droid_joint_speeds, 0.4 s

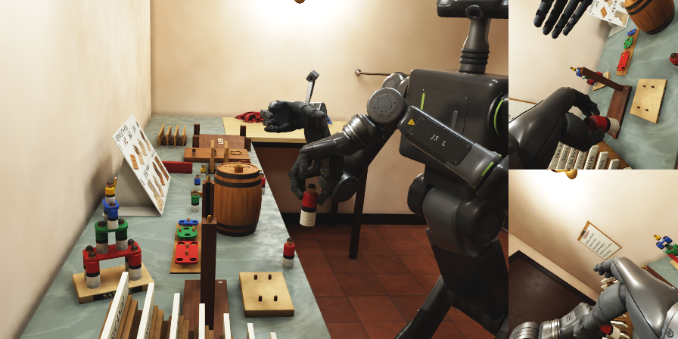R joints 24 11 -14 125 41 -48 81, 470 -24 433, 20 98 9, 98 -21 7, 96, tips 15 -12 123, 21 106 124, 4 106 125, -13 107 122, -28 104 102. L joints 67 42 -55 111 59 -73 1, 506 128 294, 30 13 -95, -59 81 -7, 23, tips 16 -27 124, 24 -65 125, 6 -65 125, -10 -43 56, -22 -41 51. Torso joints 389. Base. Camera 976 889 602, -39 -87 -28, -92 40 5

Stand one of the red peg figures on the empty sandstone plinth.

[0.00, 0.00, 0.00, 0.00, 0.00, 0.00, 0.00, 0.00, 0.000, 0.000, 0.000, 0.000, 0.000, 0.000, 0.000, 0.000, 0.000, 0.000, 0.000, 0.000, 0.000, 0.000, 0.000, -0.19, -0.21, -0.14, -0.48, 0.22, 0.43, -0.79, 0.91, 0.000, 0.000, 0.000, 0.000, 0.000, 0.000, 0.000, 0.000, 0.000, 0.000, 0.000, 0.000, 0.000, 0.000, 0.000, 0.000, 0.000, 0.000, 0.000]
